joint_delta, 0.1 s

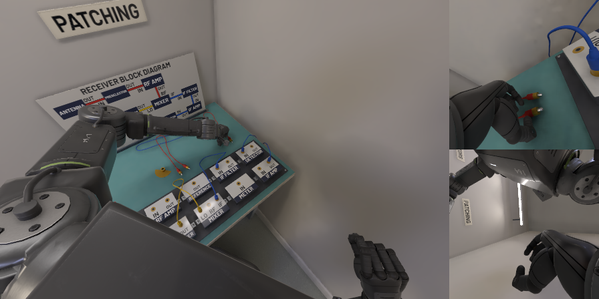R joints -50 11 16 135 157 -60 -154, 278 -187 1086, 91 42 8, -24 35 91, 12, tips 14 22 90, 14 57 91, 5 36 63, -8 34 55, -18 33 50. L joints 67 49 -98 92 29 -42 71, 578 222 859, 7 -1 -100, -99 8 -7, 13, tips 14 -21 90, 14 -58 91, 6 -37 62, -8 -34 55, -18 -33 49. Torso joints 789. Base. Head 22 53. Camera 121 28 1450, 55 23 -80, 38 -92 0

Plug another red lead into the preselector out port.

Rt500499500i500500500m500500500r500500499l500500499 L492493501487494505503500t500500500i500500500m500500500r500500500l501501501 B500500500
